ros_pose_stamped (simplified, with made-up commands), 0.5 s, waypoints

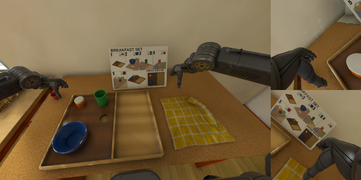R 508 -255 175, 0 0 -100, 100 0 0, 81, tips 13 -10 103, 18 89 104, 3 90 105, -11 90 102, -24 88 86. L 567 367 94, -1 -1 -100, -100 2 1, 72, tips 12 3 104, 18 -81 106, 3 -81 105, -11 -81 103, -23 -82 89. Base. Camera 134 -8 505, 70 -7 -71, -10 -99 0
right_pose: {position: {x: 0.5081, y: -0.2548, z: 0.1754}, orientation: {x: -0.707, y: -0.707, z: 0.000, w: 0.001}}
right_gripper: {position: 0.0806}
right_thumb: {thumb_x: 0.0125, thumb_y: -0.0104, thumb_z: 0.1033}
right_index: {index_x: 0.0178, index_y: 0.0890, index_z: 0.1043}
right_middle: {middle_x: 0.0033, middle_y: 0.0896, middle_z: 0.1053}
right_ring: {ring_x: -0.0105, ring_y: 0.0899, ring_z: 0.1022}
right_little: {little_x: -0.0237, little_y: 0.0878, little_z: 0.0858}
left_pose: {position: {x: 0.5665, y: 0.3666, z: 0.0936}, orientation: {x: 0.702, y: -0.712, z: -0.001, w: 0.005}}
left_gripper: {position: 0.0716}
left_thumb: {thumb_x: 0.0123, thumb_y: 0.0030, thumb_z: 0.1042}
left_index: {index_x: 0.0178, index_y: -0.0810, index_z: 0.1056}
left_middle: {middle_x: 0.0029, middle_y: -0.0813, middle_z: 0.1053}
left_ring: {ring_x: -0.0106, ring_y: -0.0812, ring_z: 0.1025}
left_little: {little_x: -0.0229, little_y: -0.0818, little_z: 0.0890}
base: {forward: 0.0000, left: 0.0000, turn_left: 0.000}

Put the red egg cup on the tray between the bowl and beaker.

right_pose: {position: {x: 0.5081, y: -0.2546, z: 0.1753}, orientation: {x: -0.707, y: -0.707, z: 0.000, w: 0.001}}
left_pose: {position: {x: 0.6085, y: 0.4572, z: 0.0708}, orientation: {x: 0.703, y: -0.712, z: -0.002, w: 0.002}}
left_thumb: {thumb_x: 0.0121, thumb_y: 0.0030, thumb_z: 0.1042}
left_index: {index_x: 0.0177, index_y: -0.0807, index_z: 0.1057}
left_middle: {middle_x: 0.0030, middle_y: -0.0815, middle_z: 0.1053}
left_ring: {ring_x: -0.0106, ring_y: -0.0814, ring_z: 0.1025}
left_little: {little_x: -0.0229, little_y: -0.0820, little_z: 0.0892}
base: {forward: 0.0001, left: -0.0001, turn_left: 0.000}
